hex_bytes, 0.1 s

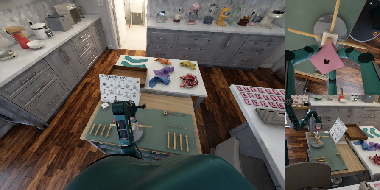R -80 642 332, 0 100 0, -32 0 -95, 51, tips 0 -41 152, 18 11 152, -34 20 152. Base. Head -35 50. Camera 935, 0 77 64, 100 0 0

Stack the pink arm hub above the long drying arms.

80080081C7FF8007E4C1A800800800800800800800800800800800800800800
